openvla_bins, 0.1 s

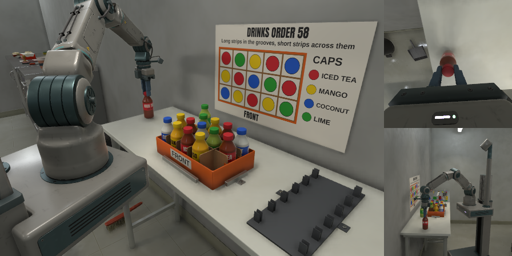R -221 -172 1187, 3 92 39, 62 29 -73, 28. Base. Camera 434, -2 -92 -39

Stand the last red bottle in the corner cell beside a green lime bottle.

134 120 115 128 128 128 57 128 128 128
